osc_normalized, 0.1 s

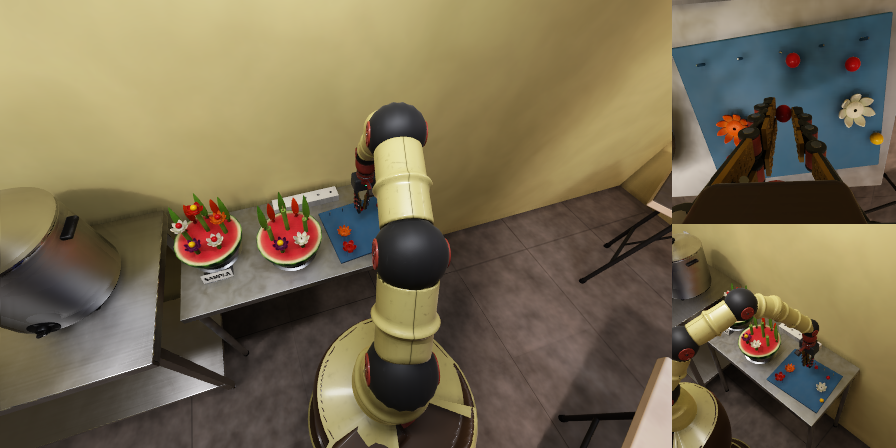R 566 -390 105, 1 -1 -100, -36 -93 1, 18. Camera 38 140 983, 47 -36 -81, -60 -80 0

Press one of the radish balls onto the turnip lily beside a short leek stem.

[-0.002, 0.119, 0.091, 0.000, 0.000, 0.000, 0.99]
